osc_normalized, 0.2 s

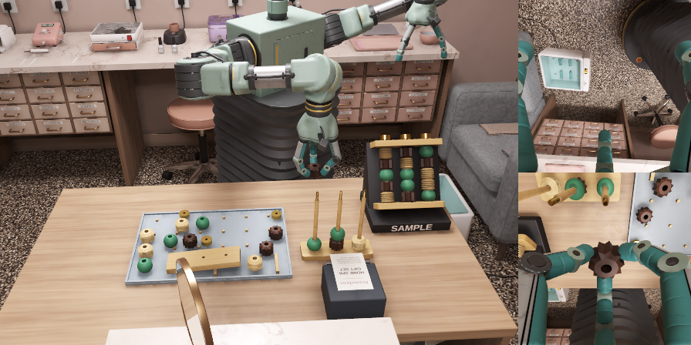R 508 -292 225, 0 0 -100, -92 -40 0, 29, tips 0 -21 146, 21 12 146, -20 11 146. L 351 286 339, 0 0 -100, 0 -100 0, 142, tips 0 82 147, 71 -41 147, -71 -41 147. Base. Camera 1208 -1007 859, -66 52 -54, 62 78 -2

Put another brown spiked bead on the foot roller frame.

[0.233, 0.139, 0.077, 0.000, 0.000, 0.000, 0.79, 0.000, 0.000, 0.000, 0.000, 0.000, 0.000, 0.000, 0.000, 0.000, 0.000, 0.000, 0.000, 0.000, 0.000, 0.000, -1.00, 0.000, 0.000, 0.000, 0.000, 0.000, 0.000, 0.000, 0.000, 0.000, 0.000, 0.000, 0.000]
